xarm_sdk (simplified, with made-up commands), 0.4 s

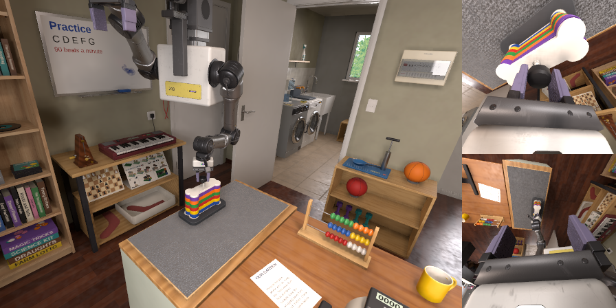R 569 100 817, 0 0 -100, 0 -100 0, 94. L 223 191 203, 0 0 -100, 49 -87 0, 38. Base. Camera 1116 670 763, -86 -33 -39, -38 92 6
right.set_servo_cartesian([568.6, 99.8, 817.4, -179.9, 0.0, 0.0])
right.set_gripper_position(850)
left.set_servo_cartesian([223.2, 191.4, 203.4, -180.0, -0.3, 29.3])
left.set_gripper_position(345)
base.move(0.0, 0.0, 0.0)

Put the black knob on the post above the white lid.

right.set_servo_cartesian([568.8, 99.8, 817.6, -180.0, 0.0, 0.0])
left.set_servo_cartesian([218.1, 193.3, 199.0, -179.9, -0.2, 29.2])
left.set_gripper_position(0)
base.move(0.1, 0.0, 0.0)
